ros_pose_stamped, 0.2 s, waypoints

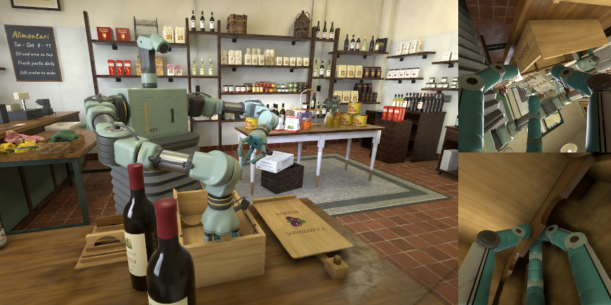R 638 -169 860, -2 1 -100, 86 -51 -3, 2, tips 0 -13 147, 6 5 145, -5 4 146. L 406 199 992, 13 -81 -57, 98 21 -7, 49, tips 0 33 146, 28 -16 146, -28 -17 146. Base. Camera 1023 -528 1282, -68 69 -27, 71 70 0
right_pose: {position: {x: 0.6376, y: -0.1689, z: 0.8604}, orientation: {x: -0.870, y: -0.492, z: 0.008, w: 0.011}}
right_gripper: {position: 0.0023}
right_thumb: {thumb_x: 0.0000, thumb_y: -0.0130, thumb_z: 0.1465}
right_index: {index_x: 0.0062, index_y: 0.0046, index_z: 0.1446}
right_middle: {middle_x: -0.0048, middle_y: 0.0045, middle_z: 0.1455}
left_pose: {position: {x: 0.4058, y: 0.1994, z: 0.9915}, orientation: {x: 0.545, y: 0.700, z: -0.313, w: 0.340}}
left_gripper: {position: 0.0494}
left_thumb: {thumb_x: 0.0000, thumb_y: 0.0329, thumb_z: 0.1464}
left_index: {index_x: 0.0281, index_y: -0.0163, index_z: 0.1463}
left_middle: {middle_x: -0.0282, middle_y: -0.0167, middle_z: 0.1462}
base: {forward: 0.0000, left: 0.0000, turn_left: 0.000}

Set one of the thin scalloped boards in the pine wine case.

right_pose: {position: {x: 0.6373, y: -0.1682, z: 0.8601}, orientation: {x: -0.870, y: -0.492, z: 0.006, w: 0.005}}
right_gripper: {position: 0.0000}
right_thumb: {thumb_x: 0.0000, thumb_y: -0.0050, thumb_z: 0.1425}
right_index: {index_x: -0.0018, index_y: -0.0004, index_z: 0.1397}
right_middle: {middle_x: 0.0032, middle_y: -0.0015, middle_z: 0.1396}
left_pose: {position: {x: 0.4061, y: 0.1992, z: 0.9914}, orientation: {x: 0.545, y: 0.700, z: -0.313, w: 0.340}}
left_gripper: {position: 0.0500}
left_thumb: {thumb_x: 0.0000, thumb_y: 0.0325, thumb_z: 0.1463}
left_index: {index_x: 0.0286, index_y: -0.0169, index_z: 0.1461}
left_middle: {middle_x: -0.0280, middle_y: -0.0168, middle_z: 0.1459}
base: {forward: 0.0002, left: -0.0001, turn_left: 0.000}
